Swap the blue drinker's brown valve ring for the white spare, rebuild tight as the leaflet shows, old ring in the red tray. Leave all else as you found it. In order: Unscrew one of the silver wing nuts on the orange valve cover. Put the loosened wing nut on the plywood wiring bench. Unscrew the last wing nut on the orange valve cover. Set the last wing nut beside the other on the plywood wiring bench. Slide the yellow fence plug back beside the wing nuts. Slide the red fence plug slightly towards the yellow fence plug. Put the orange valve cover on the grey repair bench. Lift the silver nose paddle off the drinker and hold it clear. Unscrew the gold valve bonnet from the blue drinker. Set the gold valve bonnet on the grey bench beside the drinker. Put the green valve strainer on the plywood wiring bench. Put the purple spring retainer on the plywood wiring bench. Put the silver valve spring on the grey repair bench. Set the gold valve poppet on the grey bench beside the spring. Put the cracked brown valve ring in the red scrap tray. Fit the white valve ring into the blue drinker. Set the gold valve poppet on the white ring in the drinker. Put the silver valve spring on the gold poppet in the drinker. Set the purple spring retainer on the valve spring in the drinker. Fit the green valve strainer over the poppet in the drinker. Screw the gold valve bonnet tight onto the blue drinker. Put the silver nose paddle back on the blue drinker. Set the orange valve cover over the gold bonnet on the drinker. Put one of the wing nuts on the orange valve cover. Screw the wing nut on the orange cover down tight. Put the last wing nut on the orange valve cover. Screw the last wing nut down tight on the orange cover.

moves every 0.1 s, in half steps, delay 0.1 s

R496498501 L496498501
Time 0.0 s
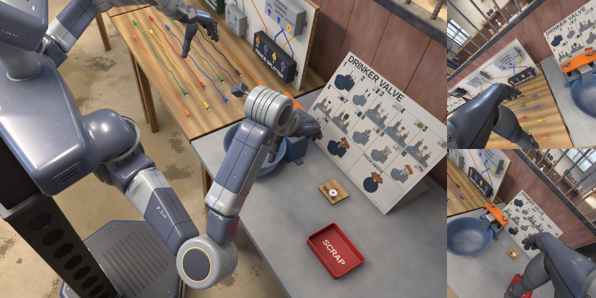C551 R538670391500600500573500568096t515488623i521606624m504606625r487607622l472604602e491668321 L483661478500600500427500432096t515512623i521394624m504394625r487393622l472396602e410637511

R496494501 L496496499
R496486499e502488501 L496486499e500488500
R498474499e500476500 L498474499e500476500
R498464499e502466501 L498464501e502466501
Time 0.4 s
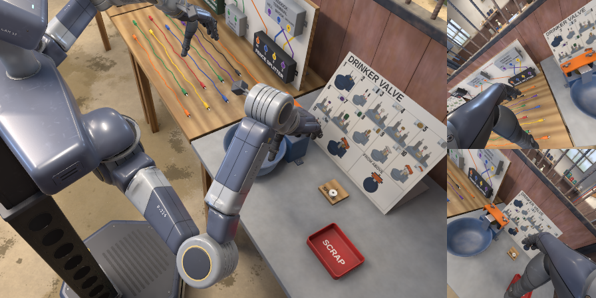C551 R538668391500600500573500568096t515488623i521606624m504606625r487607622l472604602e491667321 L483659478500600500427500432096t515512623i521394624m504394625r487393622l472396602e410636511

R496454501e503458503 L496456501e502460501
R496444501e503450503 L496446501e501452498
R496448501e503450503 L496448501e501454498
R496456499e502456501 L496454499e502458499
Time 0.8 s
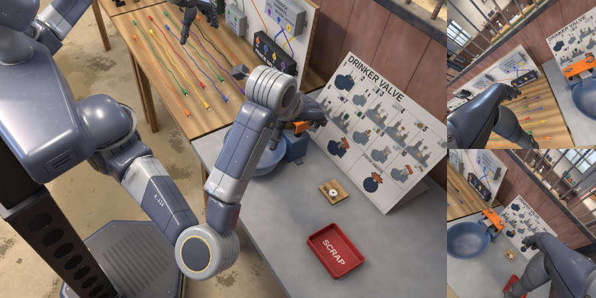C551 R538657392500600500573500568096t515488623i521606624m504606625r487607622l472604602e491657321 L483649478500600500427500432096t515512623i521394624m504394625r487393622l472396602e410627511

R498458499e502460501 L496458499e502460501
R498454499e501456502 L498456499e500458500
R496458501e502458501 L498458501e500460500
R496460501e502462501 L496460501e500462500
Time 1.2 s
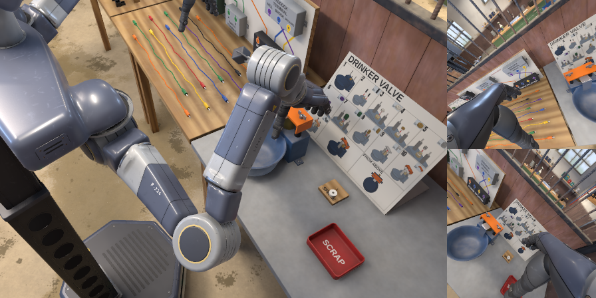C551 R538647391500600500573500568096t515488623i521606624m504606625r487607622l472604602e491647321 L483639478500600500427500432096t515512623i521394624m504394625r487393622l472396602e410618511

R496462499e502464501 L496462501e500464500
R496464499e502466501 L496464499e502466501
R496460501e501462502 L496462499e502464501
R498456501e501458502 L496460499e500460500
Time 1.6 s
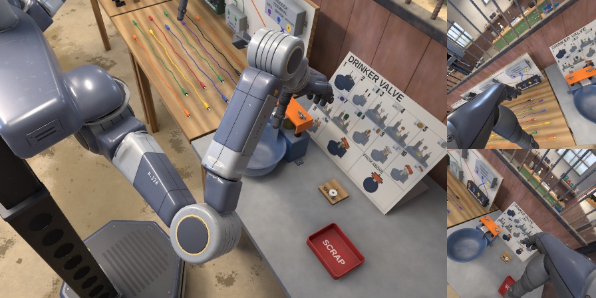C551 R537640391500600500573500568096t515488623i521606624m504606625r487607622l472604602e491639321 L483631478500600500427500432096t515512623i521394624m504394625r487393622l472396602e410609511

R498458501e502460501 L496460501e500460500
R496460499e502462501 L496460501e500462500
R496462499e500464500 L496462501e502464501
R496468499e498466499 L496468499e501464502
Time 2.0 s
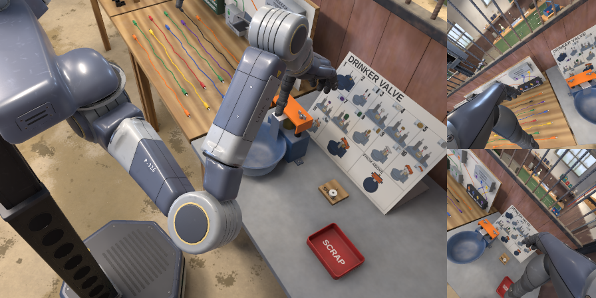C551 R538631391500600500573500568096t515488623i521606624m504606625r487607622l472604602e491630321 L483622478500600500427500432096t515512623i521394624m504394625r487393622l472396602e410600511

R496478501e498476499 L496478499e499472502
R496490501 L498490501
hold
hold
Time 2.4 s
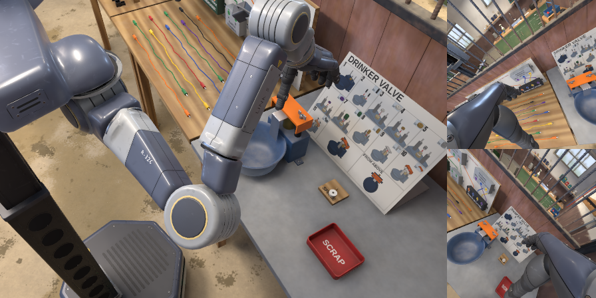C551 R537627391500600500573500568096t515488623i521606624m504606625r487607622l472604602e491625321 L483619478500600500427500432096t515512623i521394624m504394625r487393622l472396602e410595511

hold
hold
hold
B501497493
B502493481
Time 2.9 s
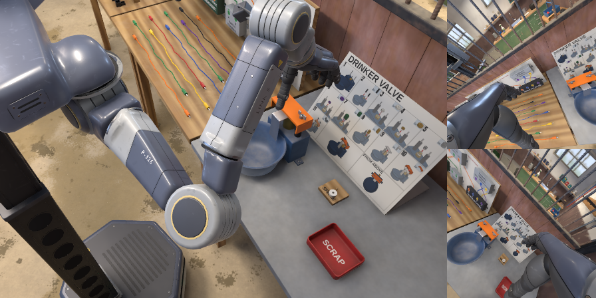C551 R538627391500600500573500568096t515488623i521606624m504606625r487607622l472604602e491625321 L483619478500600500427500432096t515512623i521394624m504394625r487393622l472396602e410595511

B504487466
B505482453
B506477442
B507474435
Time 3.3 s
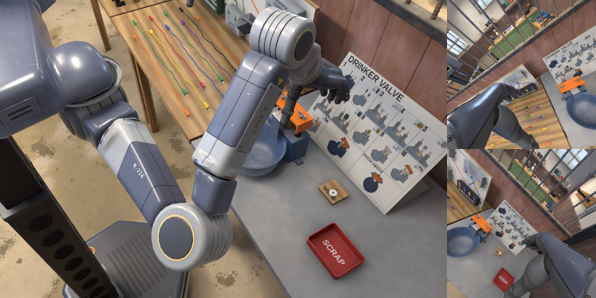C551 R540627376500600500579500561096t515488623i521606624m504606625r487607622l472604602e487625309 L494619467500600499421500439096t515512623i521394624m504394625r487393622l472396602e425595506

B507472430
B507472429
B507473430
B507475435
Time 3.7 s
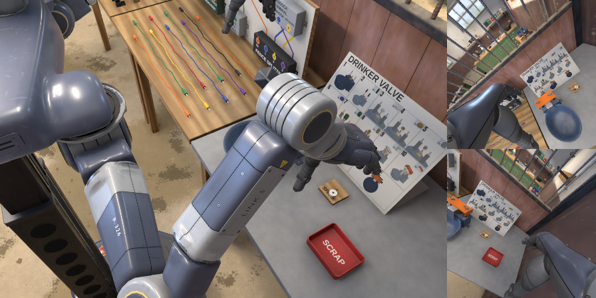C551 R542627336500600500590500543096t515488623i521606624m504606625r487607622l472604602e476625283 L517619436499600500410499457096t515512623i521394624m504394625r487393622l472396602e457595489

B506478443
B505482454
B503487467
B502493481
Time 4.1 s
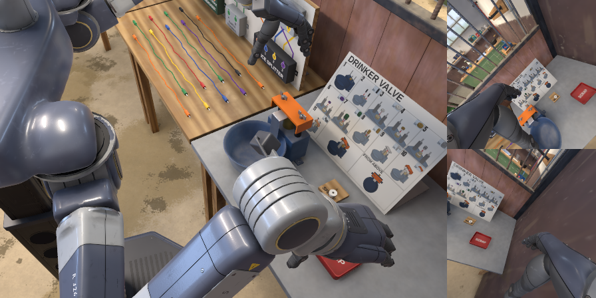C551 R537627304500600500596500526096t515488623i521606624m504606625r487607622l472604602e462625264 L529619407499600500404500474096t515512623i521394624m504394625r487393622l472396602e479595470

L494498508
hold
hold
hold
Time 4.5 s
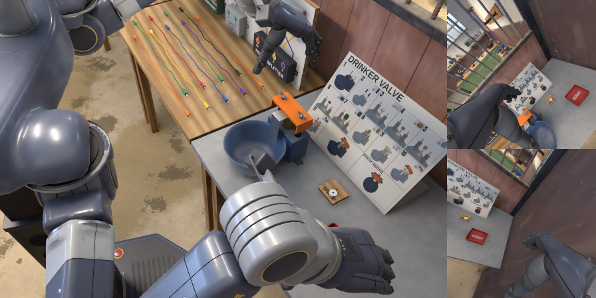C551 R535627299500600500597500523096t515488623i521606624m504606625r487607622l472604602e460625261 L530618402500600500403500477096t515512623i521394624m504394625r487393622l472396602e483595467

hold
hold
hold
hold
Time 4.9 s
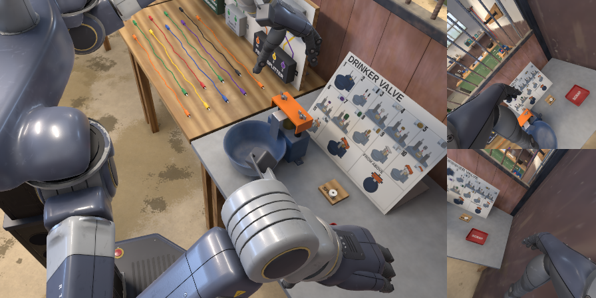C551 R535627299500600500597500523096t515488623i521606624m504606625r487607622l472604602e459625261 L531619401500600500403500477096t515512623i521394624m504394625r487393622l472396602e483595466

hold
hold
E505501
E526507
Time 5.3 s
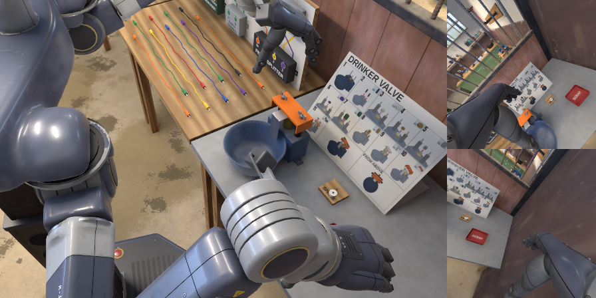C551 R535627300500600500597500523096t515488623i521606624m504606625r487607622l472604602e460625261 L530619402500600500403500477096t515512623i521394624m504394625r487393622l472396602e483595466

E558514
E589522
R496498503 E607526
E605526
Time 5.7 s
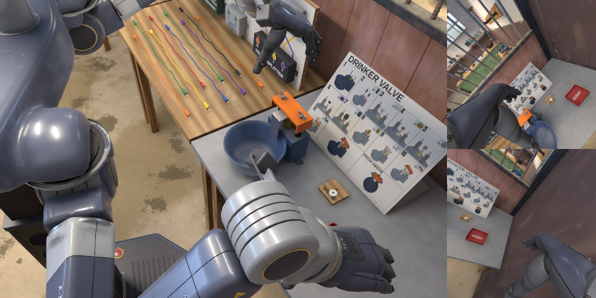C551 R535627299500600500597500523096t515488623i521606624m504606625r487607622l472604602e459625261 L531619401500600500403500477096t515512623i521394624m504394625r487393622l472396602e483595466

E583520
hold
hold
hold
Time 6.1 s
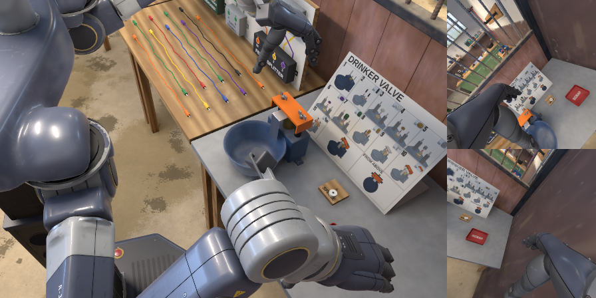C551 R535627299500600500597500523096t515488623i521606624m504606625r487607622l472604602e459625261 L531619402500600500403500477096t515512623i521394624m504394625r487393622l472396602e483595466

hold
hold
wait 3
Rr500497501
Ri501500500m501500500r500476499l501488505
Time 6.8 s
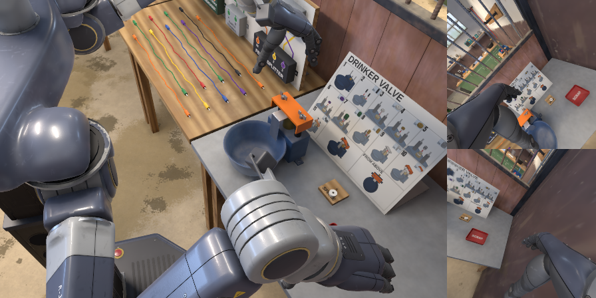C551 R535627299500600500597500523096t515488623i521606624m504606625r487607622l472604602e459625261 L531619402500600500403500477096t515512623i521394624m504394625r487393622l472396602e483595466

Ri502500500m502500500r501442481l504457504
Rr502440455l507437481
Ri502500500r503461449l506449456
Rl503477456
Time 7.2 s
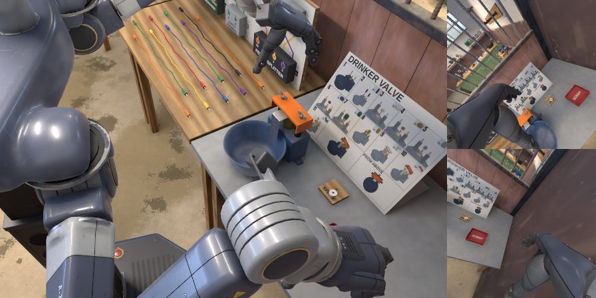C551 R535627299500600500597500523096t515488623i523605624m506606625r489544592l477549597e459625261 L531619402500600500403500477096t515512623i521394624m504394625r487393622l472396602e483595466

hold
Rl500500494
Rr500500496l500501497
Rl501500498 Lr500504501
Rr500500498l500501498 Li501500500m501500500r500524499l501512505
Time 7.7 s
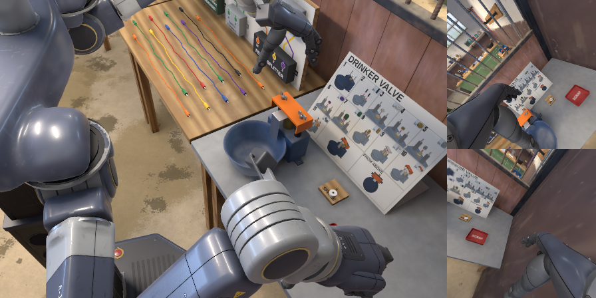C551 R535627299500600500597500523096t515488623i524605624m506606625r490540569l478538562e459625261 L531619402500600500403500477096t515512623i521394624m504394625r487393622l472396602e483595466

Li502500500m502500500r501558481l504543504
Lr502560455l507563481
Li502500500r503539449l506551456
Lr502511464l503523457
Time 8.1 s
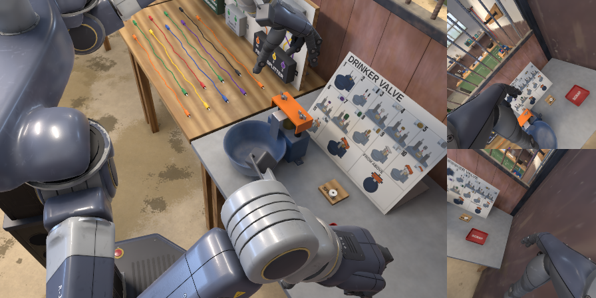C551 R535627299500600500597500523096t515488623i524605624m506606625r490540566l478539560e459625261 L531619402500600500403500477096t515512623i523395624m506394625r488449604l476438606e483595466

Ll500502474
Lr500500495l500499494
R495504509500498500500 L500506506500502500500t500496501i500508501m500505500l500499496
R485520533500492500500 L508530524500506500500
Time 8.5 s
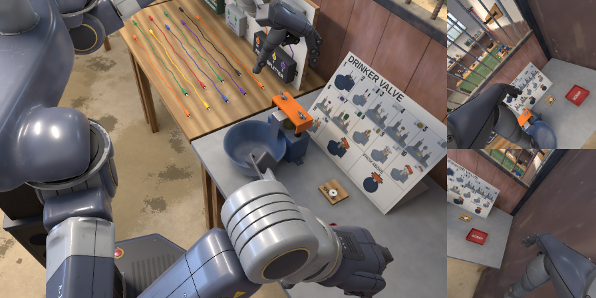C551 R535627299500600500597500523096t515488623i524605624m506606625r490540566l478539560e459625261 L531619402500600500403500477096t515512623i524395624m506394625r490460568l478461562e483595466

R478538558500486500500 L516554543500512500500t500496501m500505500r500500499
R473548575500482500500 L523570556500516500500t500494501i500502500m500505500
R469554585500480500500e503538508 L525580563498518499500t500492502i500503501m500503501l501500500e473560563
R467558586500478500500e503536510 L527582564498518499500t500499500i500501500m500501500e465560562
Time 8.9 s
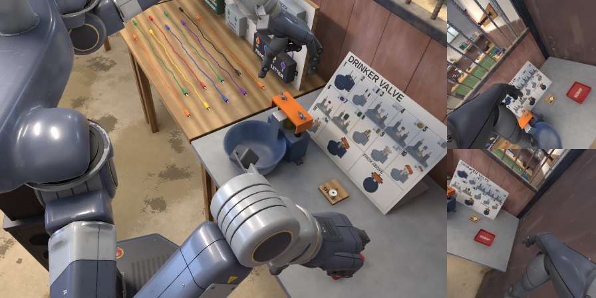C551 R531635310500600500595500532096t515488623i524605624m506606625r490540566l478539560e460631262 L534629409499600500401499485091t515507624i524403625m506400625r490460566l478461560e481603475

R465558583500478500500e508538512 L525582561500518500500t500494501i500503500m500503500e466562553
R465556583500478500500e516538515 L524582559501520498500t500481502i499510501m500511500r500500497l500500498e465562546
R465556583500478500500e518538515 L526582560501520498500t500502500i500498500m501500500r500500499l500501500e464562544
R467558584500478500500e521536519 L527582562500518500500t500505499m500498500r500500501e463560535
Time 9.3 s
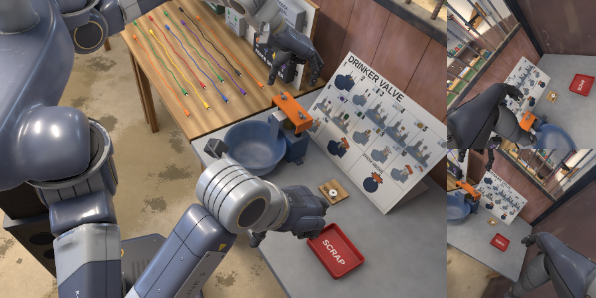C551 R524648328500600500588500547096t515488623i524605624m506606625r490540566l478539560e462640265 L541648423500600500400500499077t515498626i524407626m506405626r490460566l479461559e473617487

R467558584500478500500e522534519 L527582564498518499500l500500501e463556529
R467558586503480499500e527532525 L527582562498518499500r500500501
R467558584503480499500 L525580561501518498500t500501499
R468556582500478500500 L525580561501518498500
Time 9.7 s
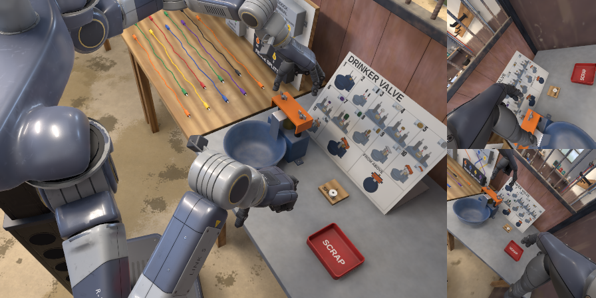C551 R517661347500600500579500561096t515488623i524605624m506606625r490540566l478539560e466647269 L547666436499600500401499514084t515503625i524403626m506403626r490460566l479461560e465629494

R468556582500478500500 L525578557500518500500
R467558584500478500500 L523570552500516500500e486534499
R467558584500478500500 L518554541501512498500e493522497
R468558582501480498500 L507528522
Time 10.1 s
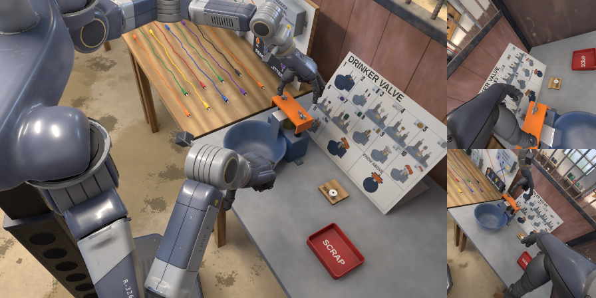C551 R511674365500600500568501574096t515488623i524605624m506606625r490540566l478539560e474654277 L553683449499600500404499527085t515503625i524403626m506403626r490460566l479461560e460639495

R468556578503480499500
R471548570502482501500e531522542
R477538553500486500500e527514534
R487520527501492498500
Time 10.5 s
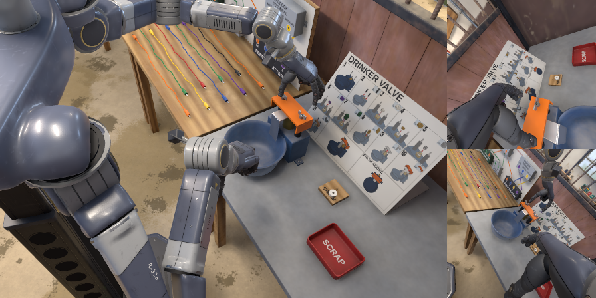C551 R504686382500600500556500583096t515488623i524605624m506606625r490540566l478539560e482660287 L554687452500600500404500529085t515503624i524403626m506403626r490460566l479461560e459640495

hold
hold
hold
R498498499 L498498499
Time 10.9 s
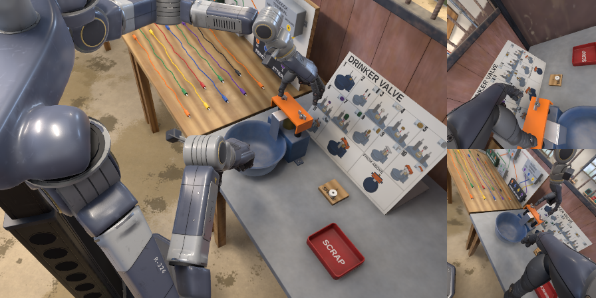C551 R503689386500600500553500585096t515488623i524605624m506606625r490540566l478539560e483662289 L554687452500600500404500529085t515503624i524403626m506403626r490460566l479461560e459640495

L508500497
L533502483
L557506471
L571508461
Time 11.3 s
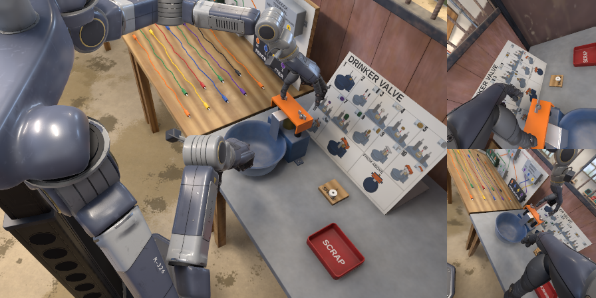C551 R502689386500600500553500585096t515488623i524605624m506606625r490540566l478539560e483662289 L557687450500600500404500529085t515503624i524403626m506403626r490460566l479461560e462640492

R499500497 L569510460
L553516469
L531520482
L511522494
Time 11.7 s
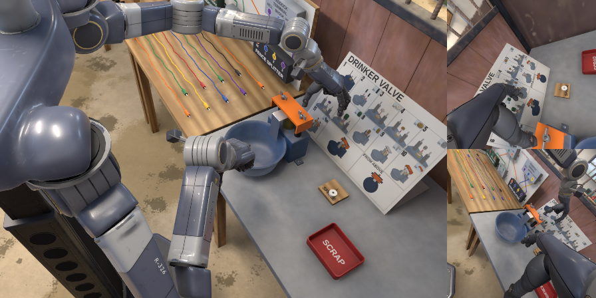C551 R503689386500600500553500585096t515488623i524605624m506606625r490540566l478539560e483662289 L572690443499600500404499529085t515503624i524403626m506403626r490460566l479461559e475639480

L501522498e505504491
L497522501
L495518502
L489512506
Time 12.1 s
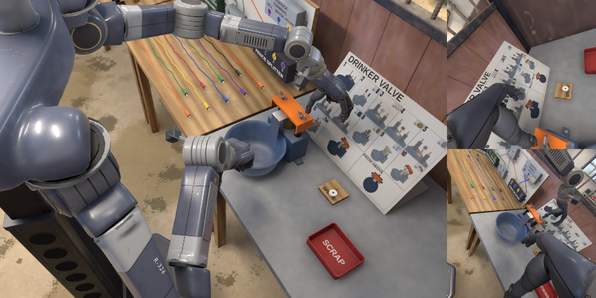C551 R503689386500600500553500585096t515488623i524605624m506606625r490540566l478539560e483662289 L574695442500600500404500529085t515503624i524403626m506403626r490460566l479461560e476640478

L486502509
L484498509
L484498507
L488498504
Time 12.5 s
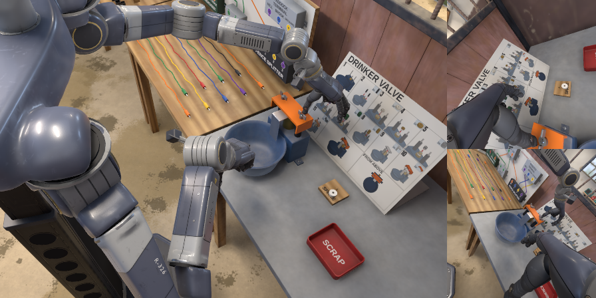C551 R503689386500600500553500585096t515488623i524605624m506606625r490540566l478539560e483662289 L572697444500600500404500529085t515503624i524403626m506403626r490460566l479461559e474642480

L489498502
L490498498
L492498499
L489500500
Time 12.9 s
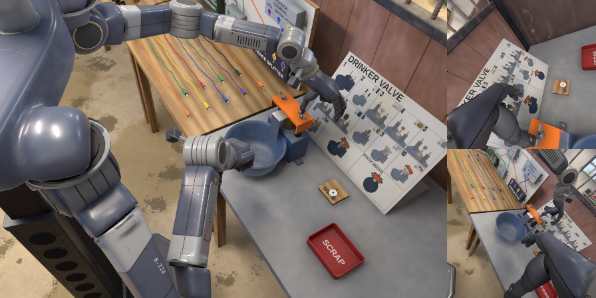C551 R503689386500600500553500585096t515488623i524605624m506606625r490540566l478539560e483662289 L570697444500600500404500529084t515502625i524403626m506403626r490460566l479461559e473642482

L488500498t501502500
L488500498t501504500
L489498496
L490498494t502506499
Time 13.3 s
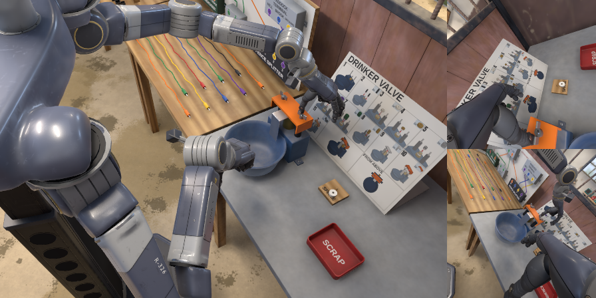C551 R503689386500600500553500585096t515488623i524605624m506606625r490540566l478539560e483662289 L569697444500600500404500529081t513500625i524403626m506403626r490460566l479461559e472643483

L490498494t503506499
L490498494t504506499
L492500493t504506499
L493500491t504506499
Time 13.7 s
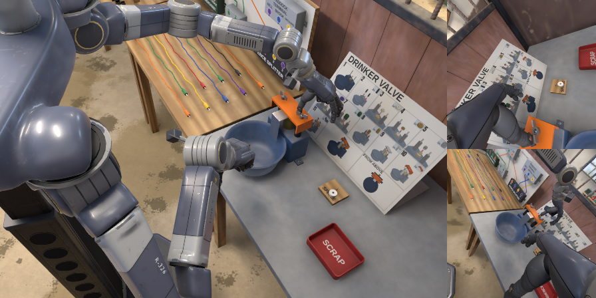C551 R503689386500600500553500585096t515488623i524605624m506606625r490540566l478539560e483662289 L568697443500600500404500529084t513502625i524403626m506403626r490460566l479461559e471643483

L492498488t504505499
L492498488t505504499
L494498487t505502499
L498498484t505501499
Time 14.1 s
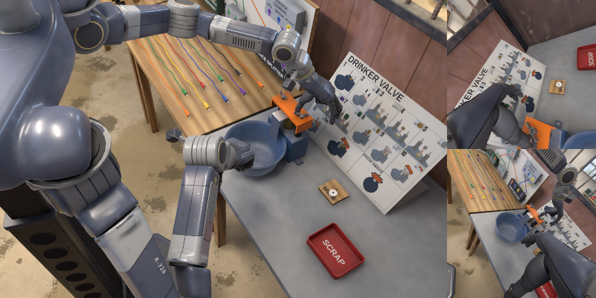C551 R503689386500600500553500585096t515488623i524605624m506606625r490540566l478539560e483662289 L567697442500600500404500529088t514506624i524403626m506403626r490460566l479461559e471643483

L500498478t505500500
L504498480t505499500
L506498479t504497501
L509498482
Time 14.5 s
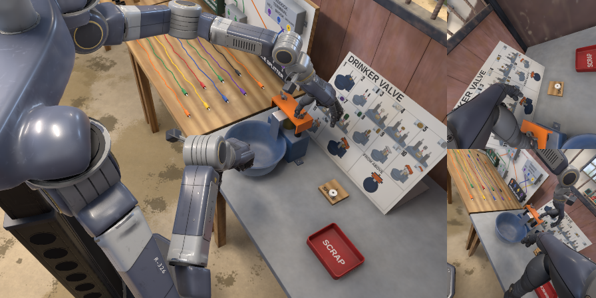C551 R503689386500600500553500585096t515488623i524605624m506606625r490540566l478539560e483662289 L567697439500600500404500529089t515508623i524403626m506403626r490460566l479461560e472643482

L512496485t504495501
L517496489t503494501
L517498494t502494501
L515496499t500494501
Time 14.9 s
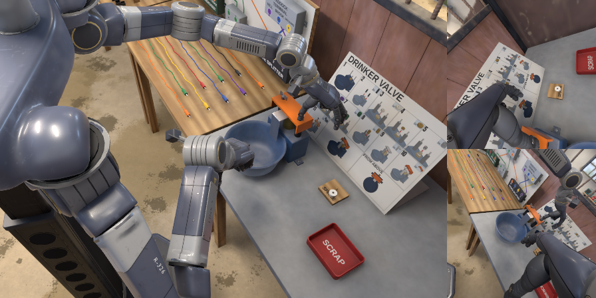C551 R503689386500600500553500585096t515488623i524605624m506606625r490540566l478539560e483662289 L569697437499600500404500529088t518507624i524403626m506403626r490460566l479461559e475643479

L515496506t498494501
L513498510t497494501e510490491
L508498512t496494501
L504498517t495495501
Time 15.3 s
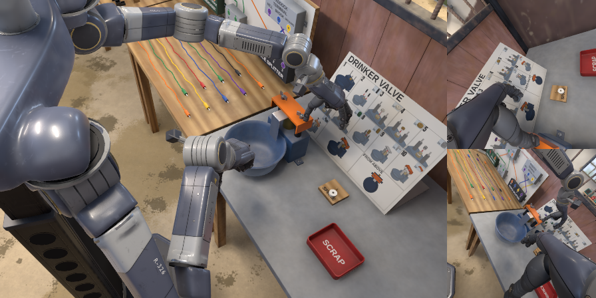C551 R503689386500600500553500585096t515488623i524605624m506606625r490540566l478539560e483662289 L573697437500600500404500529085t520504624i524403626m506403626r490460566l479461559e477641477

L502498518t494496501
L496498520t493498500
L493500517t493500500
L494500510t493502499
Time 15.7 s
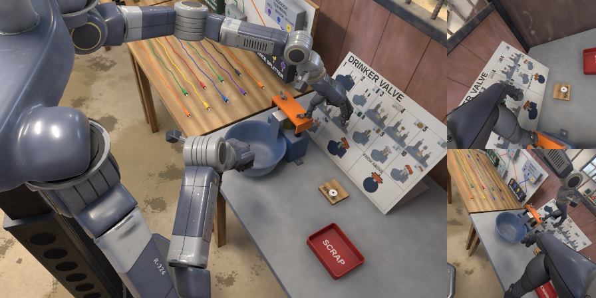C551 R503689386500600500553500585096t515488623i524605624m506606625r490540566l478539560e483662289 L574696440500600500404500529080t518499625i524403626m506403626r490460566l479461560e476641478

Lt494503499
Lt496505499
Lt496505499
Lt497506499
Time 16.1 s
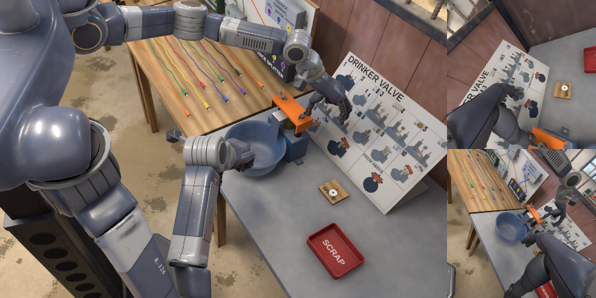C551 R503689386500600500553500585096t515488623i524605624m506606625r490540566l478539560e483662289 L574697442500600500404500529080t513499625i524403626m506403626r490460566l479461559e476641478

L493498506t498506499
L489498511t499506499
L485498511t500505499
L483498511t500505499
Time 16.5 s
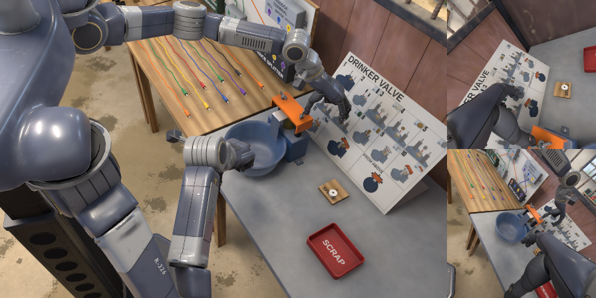C551 R503689386500600500553500585096t515488623i524605624m506606625r490540566l478539560e483662289 L573697442500600500404500529083t513501625i524403626m506403626r490460566l479461559e475642479

L480498507
L479500505t500507498
L479500498
L481498493
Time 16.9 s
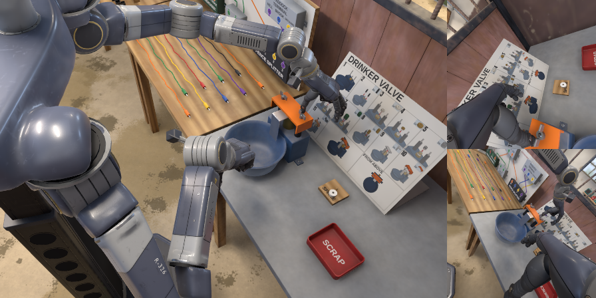C551 R503689386500600500553500585096t515488623i524605624m506606625r490540566l478539560e483662289 L570697444500600500404500529084t513502625i524403626m506403626r490460566l479461559e472642482

L485498488t502505499
L486498486
L489498483t504503500
L494498483
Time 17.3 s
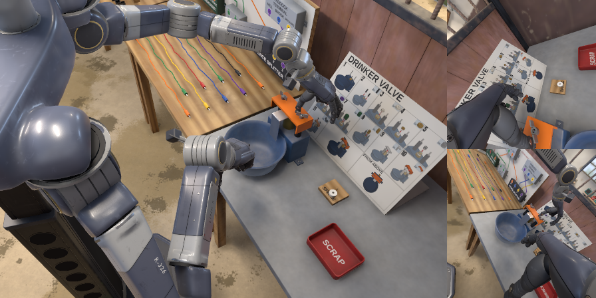C551 R503689386500600500553500585096t515488623i524605624m506606625r490540566l478539560e483662289 L567697442500600500404500529087t512505623i524403626m506403626r490460566l479461560e471643483

L496498481t505501500
L502498479t506500501
L506498479t506499501
L507496481t507497501e516490487
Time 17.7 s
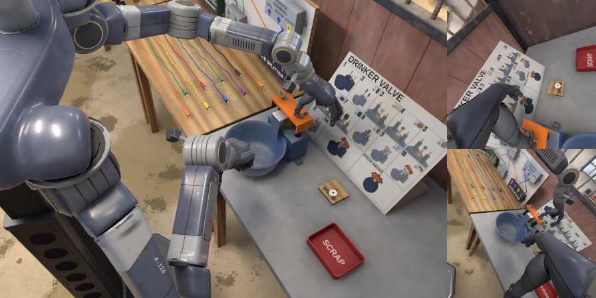C551 R503689386500600500553500585096t515488623i524605624m506606625r490540566l478539560e483662289 L567697439500600500404500529089t512508623i524403626m506403626r490460566l479461559e472643482

L510496485t506495501
L514496486t506493501
L516496491t504493502
L518496498t502492502
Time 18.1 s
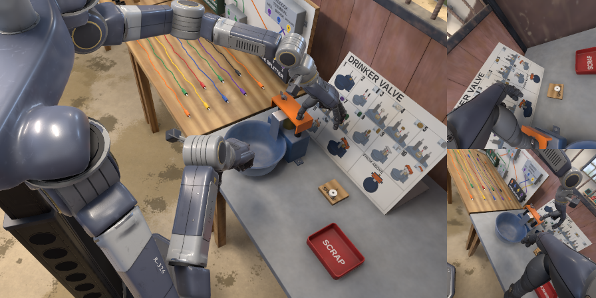C551 R503689386500600500553500585096t515488623i524605624m506606625r490540566l478539560e483662289 L569697436499600500404500529090t517508623i524403626m506403626r490460566l479461559e474642480

L516498504t499492502
L513498510t498493501
L510498513t496494501
L508498514t495495500
